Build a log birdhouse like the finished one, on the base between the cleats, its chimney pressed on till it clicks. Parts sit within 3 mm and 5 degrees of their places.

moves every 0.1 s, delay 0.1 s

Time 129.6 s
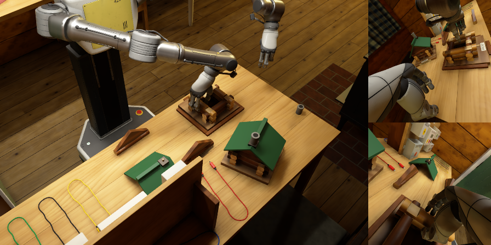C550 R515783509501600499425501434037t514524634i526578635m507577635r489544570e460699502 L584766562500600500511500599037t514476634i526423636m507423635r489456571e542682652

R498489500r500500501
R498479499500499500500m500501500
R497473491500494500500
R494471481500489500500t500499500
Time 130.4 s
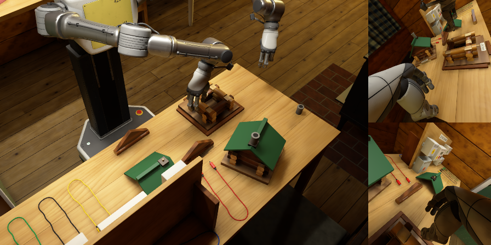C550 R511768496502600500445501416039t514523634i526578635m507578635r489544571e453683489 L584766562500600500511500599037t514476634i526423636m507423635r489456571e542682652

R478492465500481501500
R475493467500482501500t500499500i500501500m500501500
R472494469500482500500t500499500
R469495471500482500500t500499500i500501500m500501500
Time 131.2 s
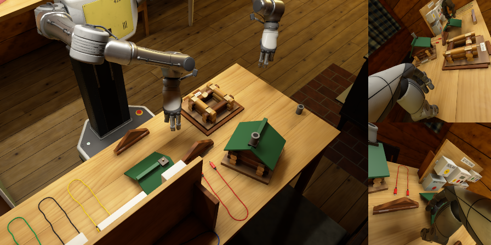C550 R488764470501600501497501400042t514522634i526580635m507580635r489544571e425666462 L584766562500600500511500599037t514476634i526423636m507423635r489456571e542682653

R459500490499481500500
R458501494500481501500
R457502498500482501500
R457504501500482500500e462493489
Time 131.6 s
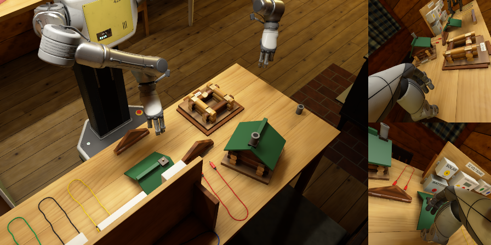C550 R469764465501600500529500404043t514521634i526580635m507581635r489544571e406660453 L584766562500600500511500599037t514476634i526423636m507423635r489456571e542682652

R458506505500482500500
R459506508500482501500
R461508510500482501500
R465511512500483500500
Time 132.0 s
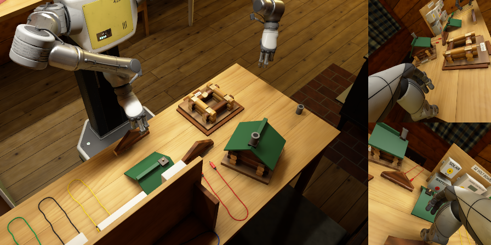C550 R453767467501600500552500414043t514521634i526580635m507581635r489544571e389658449 L584766562500600500511500599037t514476634i526423636m507423635r489456571e542683652

R475512509501487500500
R486511505501492501500
R493507503500496501500
hold
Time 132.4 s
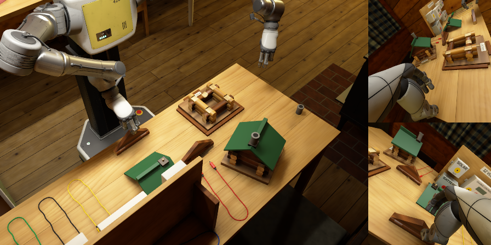C550 R442772471500600501568501427043t514521634i526580635m507581635r489544571e379661446 L584766562500600500511500599037t514476634i526423636m507423635r489456571e542683652

hold
hold
R499508498t500501500i500499500m500499500
R499517496500499499500t500504499m500498499r500500499
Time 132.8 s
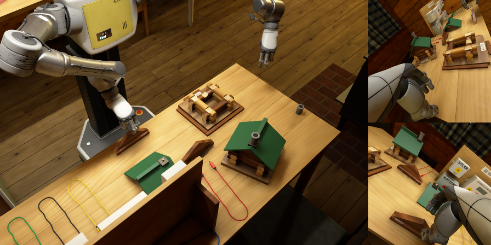C550 R442773471500600500569500427043t514521634i526580635m507581635r489544571e379661446 L584766562500600500511500599037t514476634i526423636m507423635r489456571e542683652

R498521497t500501500m500498500r500499500e509517496
R498520500t501504500i500496500m500496500e511516496
R499519501m500496501
R499518500i500496500m500495500
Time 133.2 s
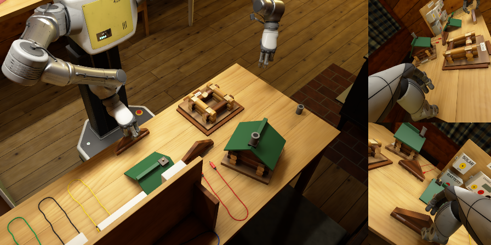C550 R442782470500600501569500428037t514524634i526578635m507577635r489543571e382668444 L584766562500600500511500599037t514476634i526423636m507423635r489456571e542683652

R498516500t500503500i500496500
R498512500t500506499m500497499r500501499
R498507500t500499500i500500501m500499500r500501500
Rt500498500i500501500
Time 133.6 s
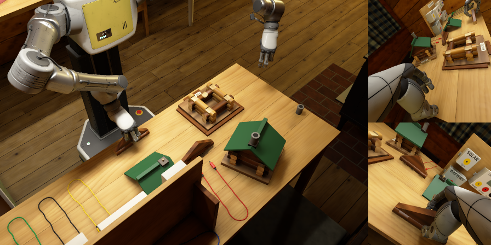C550 R441788470500600501569500428028t515529633i526573635m507573635r489543571e385675442 L584766562500600500511500599037t514476634i526423636m507423635r489456571e542683652

R499499501t500506499i499496499m500496499r500500499
Rt500499501i500497500m500499500r500499500
Rt500502501i500496500m500496500
Rt500501501i500497501m500496501r500500501
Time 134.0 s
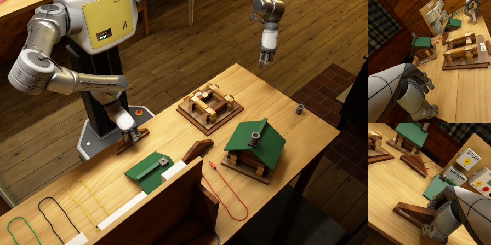C550 R441789470500600500569500428025t515530634i525571635m507571635r489543571e385676442 L584766562500600500511500599037t514476634i526423636m507423635r489456571e542683652

Rt501504500i500495500
Rt501505500i500495500m500495500
Rt501505500i500494500m500494500
Rt501504500i500495500m500494500
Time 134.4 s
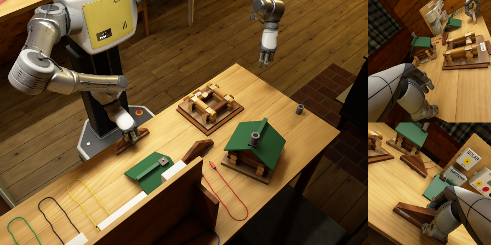C550 R442789470500600500569500428017t516533634i526566636m507566636r489543571e385675442 L584766562500600500511500599037t514476634i526423636m507423635r489456571e542683652

Rt501504500i500494500m500497500
Rt501506498i499497499m499496498
Rt502521493i498491496m499491495r500500497
Rt504533486i497485493m499485492
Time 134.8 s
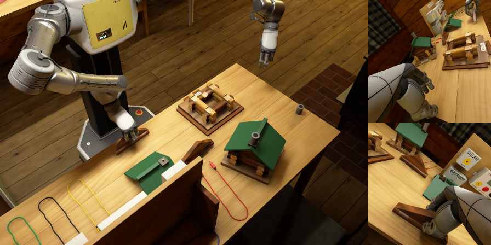C550 R442788470500600500569500428012t516534635i526563636m507562636r489543571e385675442 L584766562500600500511500599037t514476634i526423636m507423635r489456571e542683652

Rt504536483i497482492m499483491r500500497
Rt504535484r500500497
Rt504535484m498482491r500500497
Rt504534485r500500497
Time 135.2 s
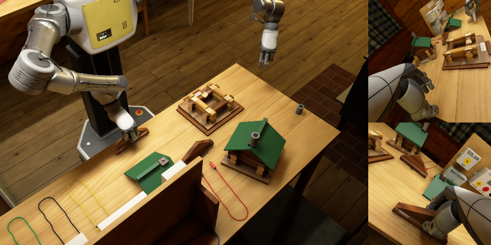C550 R441789470500600500569500428010t516537634i526562635m508562635r489544567e385676442 L584766562500600500511500599037t514476634i526423636m507423635r489456571e542683652

Rt504534484r500500497
Rt504534484r500501497
Rt504534484r500501497
Rt504534484r500501497
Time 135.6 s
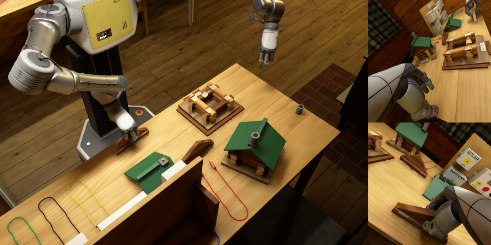C550 R442789470500600500569500428010t516537634i526562635m508562635r489544563e385676442 L584766562500600500511500599037t514476634i526423636m507423635r489456571e542683652

R499500500t504534484r500501498
Rt504534484
Rt504534484r500502499
Rt504534484
Rt504534484m497482490
Rt504534484
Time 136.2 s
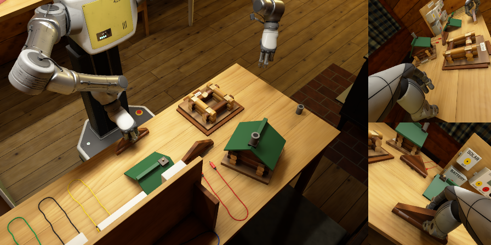C550 R442789470500600500569500428009t516537634i526562635m508562635r489547560e385676442 L584766562500600500511500599037t514476634i526423636m507423635r489456571e542683652

R499494500t504534484
R499485500t504534484
R506475504t504534484m502483491
R518468509500501500500t504534484i496482492
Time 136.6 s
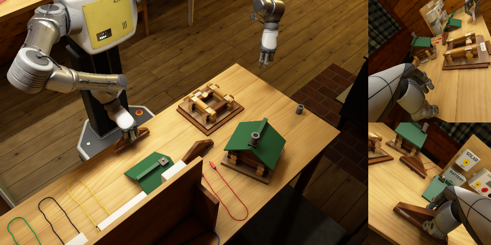C550 R442786470500600500569500428009t516537634i526562635m504562635r489547560e384673442 L584766562500600500511500599037t514476634i526423636m507423635r489456571e542683652

R531468514t504534484e528474514
R540474518t503534484
R545479520t504534485
R547483521500501500500t504534485
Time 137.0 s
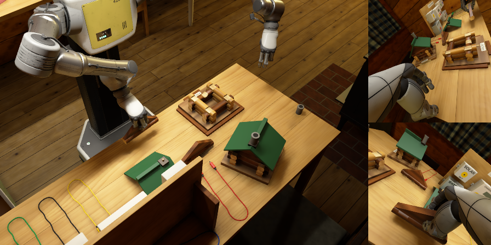C550 R452774475501600500569500427009t516537634i525562635m509562635r489547560e394663448 L584766562500600500511500599037t514476634i526423636m507423635r489456571e542683652

R546485521t504534485
R547487521t504534484e540496521
R547488521t504534484
R548489522500501499500t504534484
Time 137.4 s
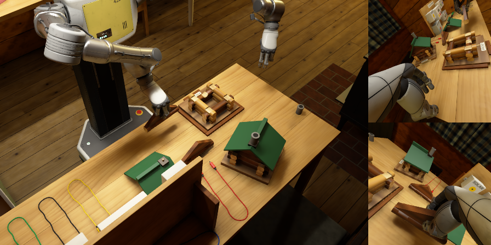C550 R476767485500600500568500427009t516536634i525562635m509562635r489547560e412660456 L584766562500600500511500599037t514476634i526423636m507423635r489456571e542682652

R548491521t504534485
R548492521t504534485i497483493
R547492521t504534485
R547492521t504534484
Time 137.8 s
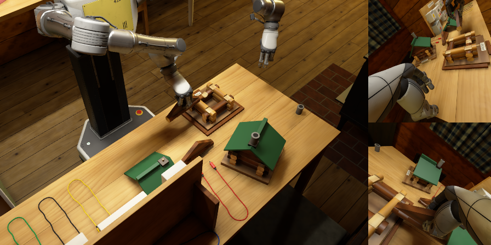C550 R498763495499600500567500426009t516537634i525562635m509562635r489547560e428661466 L584766562500600500511500599037t514476634i526423636m507423635r489456571e542682652

R548493521500501499500t504534484m496482490
R548495521t504534484
R546498520t504534484
R543501518t504534484i497482492m503484491
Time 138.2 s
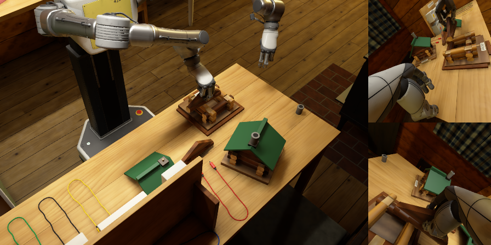C550 R519761504499600500566501425009t516536634i525563635m503561635r489547560e441666478 L584766562500600500511500599037t514476634i526423636m507423635r489456571e542682652

R531507512t503534484m504484492
R513513505t503534484
R501512500t503534484
Rt503534484i497481492
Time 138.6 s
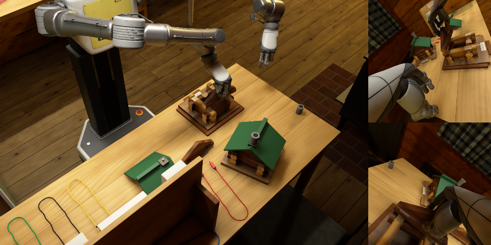C550 R534764511499600500566501425009t516537634i525563635m502561635r489547560e450674487 L585766562500600500511500599037t514476634i526423636m507423635r489456571e542682652

Rt502534484
Rt502534484
Rt502534484
R498501500500497499500t501534484
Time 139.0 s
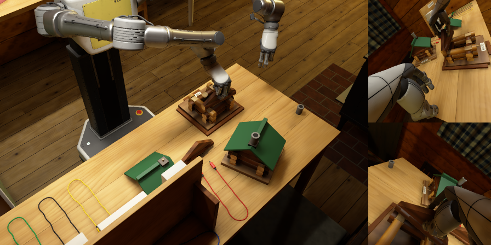C550 R533765510500600500566500425009t516537634i524563636m501561635r489547560e450675487 L584766562500600500511500599037t514476634i526423636m507423635r489456571e542682652

R497505499500492498500t501534484m504483491
R497506499500491498500t501534485
R498505499t500534485
R499504500t500534484
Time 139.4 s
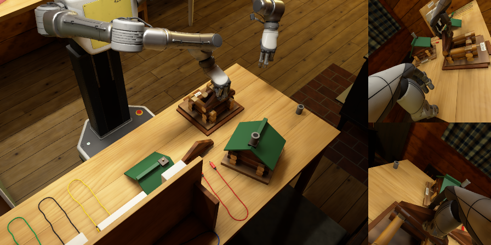C550 R533768510502600500573499431009t516536634i524563635m500560634r489547560e449675485 L584766562500600500511500599037t514476634i526423636m507423635r489456571e542682652

R499504501t499534484
R498504501t499534484m505483491
R498504500t499534484
R498503500t498534484
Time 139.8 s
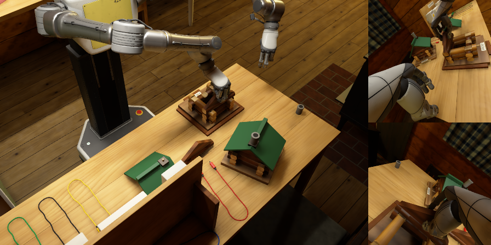C550 R533770510502600500573499432009t516536634i524563635m501560634r489547560e449677485 L584766562500600500511500599037t514476634i526423636m507423635r489456571e542682652

R498502500t498535484
Rt498535484
Rt497535484m505483490
Rt497535484m505482490
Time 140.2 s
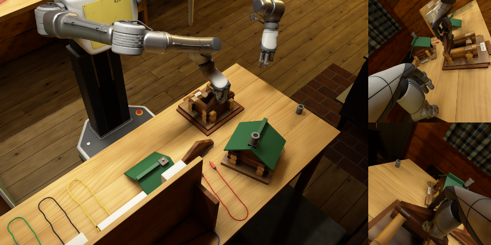C550 R533771510502600500573499432009t516536634i524562635m501560634r489547560e449678485 L584766562500600500511500599037t514476634i526423636m507423635r489456571e542682652

Rt496534484
Rt496534484m504483490
R499500500t497518493i499490496m502490495
Rt500500501i499500500m499500500
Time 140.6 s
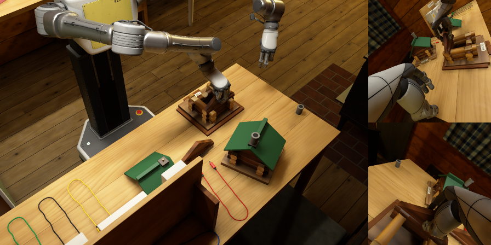C550 R533771510502600500573499432009t516536634i524562635m503560635r489547560e449678485 L584766562500600500511500599037t514476634i526423636m507423635r489456571e542682652

Rt500499500i500501500
Ri500501500m499501500
Ri500501500m500501500
Rt500500499i500501500m500501500
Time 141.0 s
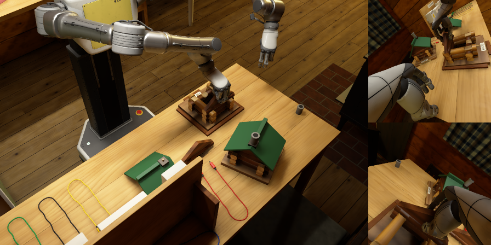C550 R533771510502600500573499432013t516533634i524564636m501561635r489547560e450678485 L584766562500600500511500599037t514476634i526423636m507423635r489456571e542682652

Rt499496500i500505500m500505500
Rt499494500i501508500m502509500r500498505
Ri501507500m503508500r500497507
Rt500498500i501504500m504505500r500497507
Ri501501500m503502500r500499506
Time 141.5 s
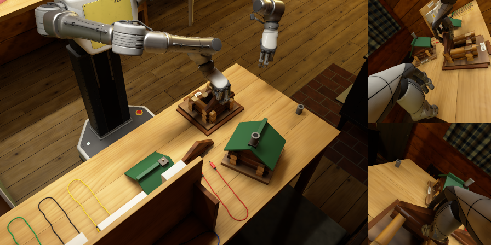C550 R533771510502600500573499432024t515529634i524570636m502568635r489546563e450678485 L584766562500600500511500599037t514476634i526423636m507423635r489456571e542682652

Rt500501500m502501500
Rr500500503
hold
Rm501500500
hold
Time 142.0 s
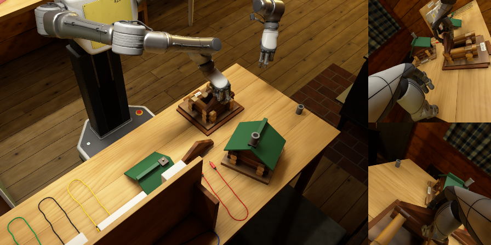C550 R533771510502600500573499432027t515529634i525572636m507572635r489543571e450678485 L584766562500600500511500599037t514476634i526423636m507423635r489456571e542682652

hold
R498489500
R498478500t500499500i500501500m500502500
R497465498
R496456495500501500500t500498500i500502500m500502500
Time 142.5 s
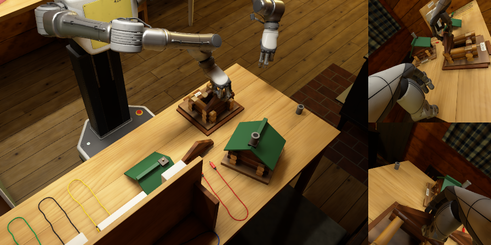C550 R533765510502600500573499432028t515528634i525573636m507573635r489543571e449675484 L584766562500600500511500599037t514476634i526423636m507423635r489456571e542682652

R492453486t500498500i500502500m500502500
R487455477500501501500i500502500
R483463466500502501500t500497500i500503500m500503500e476479482
R480473459500502501500t500498500i500502500m500502500
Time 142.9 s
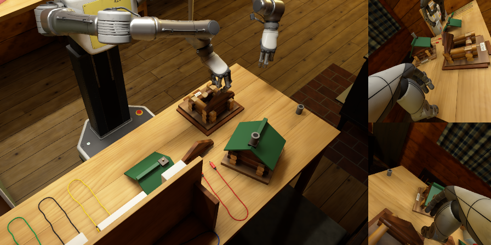C550 R530748504502600500572498431032t515527634i525575636m507575635r489543571e441663479 L584766562500600500511500599037t514476634i526423636m507423635r489456571e542682652

R478484455t499497500i500503500m500503500
R476494453500502501500
R476504452t499496500i500504500m500504500
R478513454500502500500
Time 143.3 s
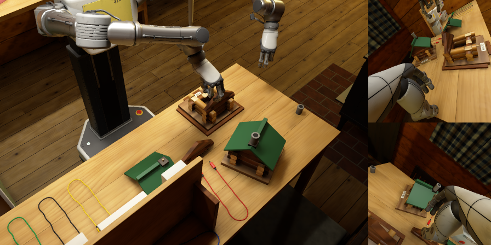C550 R520740482501600500570499429039t514523634i525578636m507578635r489543571e428658468 L584766562500600500511500599037t514476634i526423636m507423635r489456571e542683653

R479522458i500502500m500502500
R480529462500502501500
R484537468
R487542474500502500500
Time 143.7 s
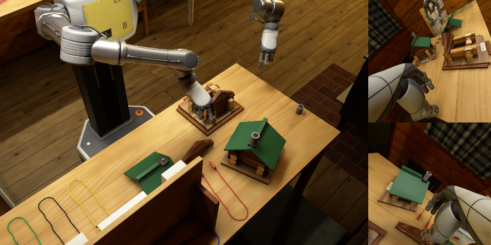C550 R513749466500600500569500427044t514521634i526581636m507581635r489543571e418664458 L584766562500600500511500599037t514476634i526423636m507423635r489456571e542683653

R490542483
R494537491499501500500e508522498
R496527496e509515501
R498516499
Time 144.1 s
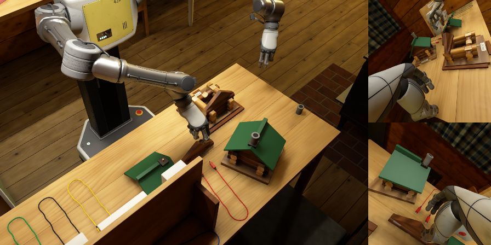C550 R509768457500600500567500426044t514521634i526581636m507581635r489543571e418674455 L584766562500600500511500599037t514476634i526423636m507423635r489456571e542683653

R498507500500501500500
hold
hold
hold
hold
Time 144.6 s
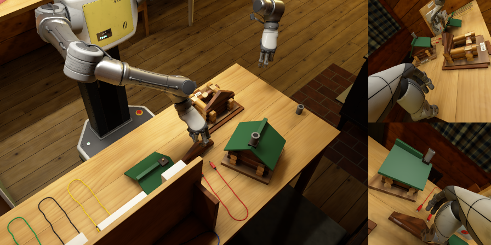C550 R509772457500600500566500425044t514521634i526581636m507581635r489543571e419677455 L584766562500600500511500599037t514476634i526423636m507423635r489456571e542682653

hold
R499498501
hold
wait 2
R498509499t500502500i500498500m500499500
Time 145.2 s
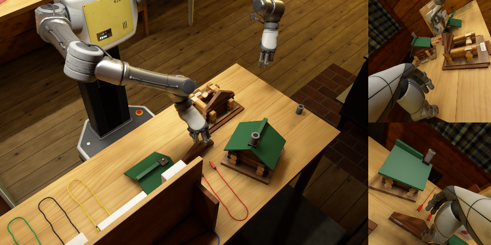C550 R509772457500600500566500425044t514521634i526581636m507581635r489543571e419676455 L584766562500600500511500599037t514476634i526423636m507423635r489456571e542682653

R498518499500499499500t500508499i500496499m500497499r500500499
R498521499t500503500i500497500m500497500r500500501
R498520500t500504500i500497500r499500500
R498519500t501513498i499492499m499493499r500500498
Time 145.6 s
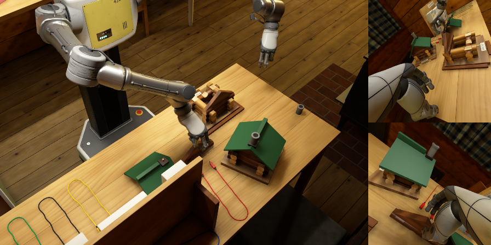C550 R509778457500600500567500426036t515526634i525577635m507578635r489543571e420681455 L584766562500600500511500599037t514476634i526423636m507423635r489456571e542682653

R498518500500500500500t500501500i500498500m500498500r500500501
R498516501t500500501i500498500m500497500r500500501
R498513500t499500500i500499500m500499500r500500501
R499507500t500498500i500499500m500500501
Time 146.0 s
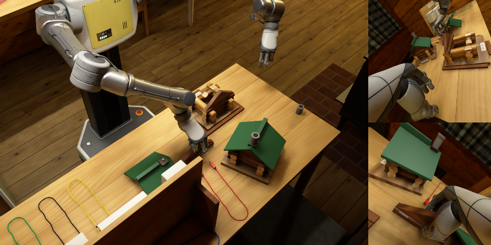C550 R509787457500600500567500426029t515529634i525574635m507575635r489543571e422686455 L584766562500600500511500599037t514476634i526423636m507423635r489456571e542682653

Rt500502500m500500501
Rt500498501m500500501
Rm500498500
Rt500503500i500496500m500495499
Rt501505500m500494500
